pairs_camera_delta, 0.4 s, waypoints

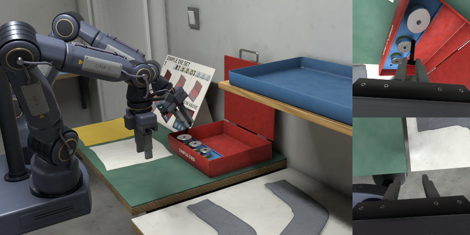R -90 95 1264, 6 94 32, 47 26 -84, 47. L 41 18 1577, 58 79 20, 57 -56 60, 18. Base. Camera 1514, -6 -94 -32

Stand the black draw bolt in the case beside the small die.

R: position x=+0 y=+0 z=+0 rotation rx=-0.1 ry=+0.0 rz=+0.0 | L: position x=+37 y=+15 z=-60 rotation rx=-14.5 ry=-8.2 rz=-17.0 grip=-18 | base forward=+0 left=+0 turn_left=+0.0
